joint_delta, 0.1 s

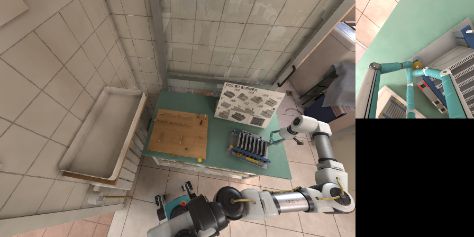R joints 89 114 -89 72 -85 84 68, 224 -788 63, 0 0 -100, 34 94 0, 13, tips 0 -11 197, -15 4 189, -7 -10 194. Torso joints 245. Base. Camera 155 -40 992, 47 -18 -86, -36 -93 -1

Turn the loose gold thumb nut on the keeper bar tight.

R499500499504501501506505t500496502i525507510m492515505 B500500500
